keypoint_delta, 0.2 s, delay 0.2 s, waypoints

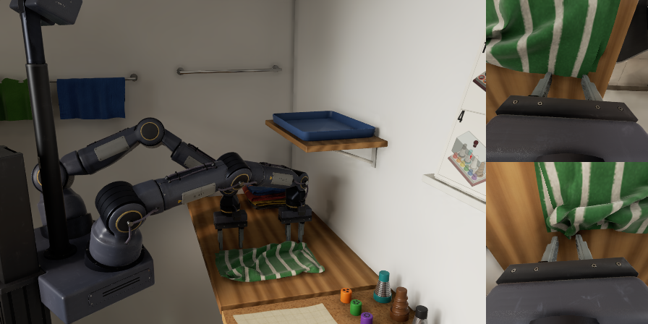R 177 709 1484, -1 100 0, -98 0 -22, 34. L -50 707 1439, 0 100 0, -98 0 -19, 59. Base. Camera 729, 0 27 96, 100 1 0

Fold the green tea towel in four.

R499506498502500500502500500 L500504500500500499500500501 B500500500
